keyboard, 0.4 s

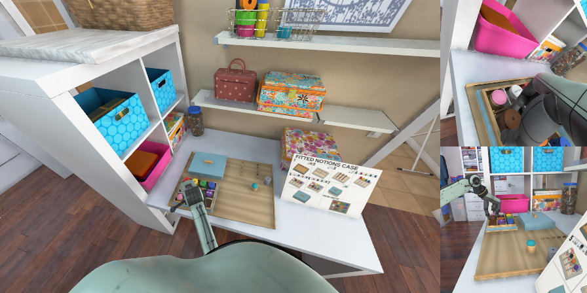R -181 810 378, 0 100 0, -43 0 90, 25, tips 19 25 149, 20 84 150, 8 54 76, -13 51 67. Base. Head 33 46. Camera 878, 0 72 70, 100 0 0

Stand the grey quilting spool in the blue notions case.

> z9 thumb 0 -3 0 index 1 6 0 middle 0 -1 11 ring 0 -1 10
